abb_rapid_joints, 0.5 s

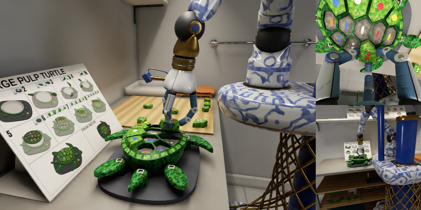R joints -74 31 -32 121 20 28 136, 359 284 929, 14 -1 -99, -28 -96 -3, 35, tips 0 -28 147, 23 13 146, -19 11 146. Torso joints 591. Base. Camera 272 847 1149, 22 -93 -29, -97 -23 -1
MoveAbsJ [-74.5,31.4,-31.9,120.8,20.3,28.1,136.0], vmax, fine, tool0;
g_MoveTo 34.8;
Set_thumb [0.0,-27.6,146.9];
Set_index [23.0,13.1,146.3];
Set_middle [-19.1,11.1,145.7];
Set_torso [591.2];
Set_base [0.0,0.0,0.0];

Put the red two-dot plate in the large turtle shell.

MoveAbsJ [-69.7,31.7,-28.3,120.7,24.1,29.3,132.9], vmax, fine, tool0;
g_MoveTo 19.7;
Set_thumb [0.0,-21.5,144.9];
Set_index [17.4,7.2,143.8];
Set_middle [-17.8,10.3,145.1];
Set_base [0.0,0.1,0.0];
